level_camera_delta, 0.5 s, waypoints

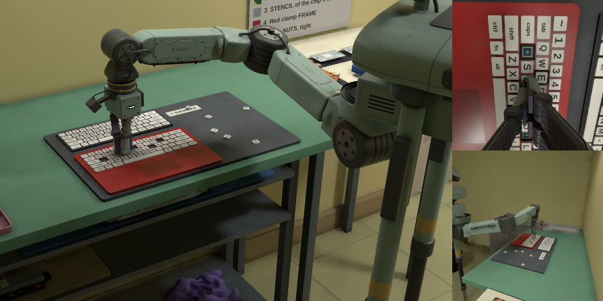R -211 843 1537, 0 100 0, -56 0 83, 0. Base. Camera 877, 1 48 88, 100 -3 0

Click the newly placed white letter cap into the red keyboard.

R501512500500500500500 B500500500
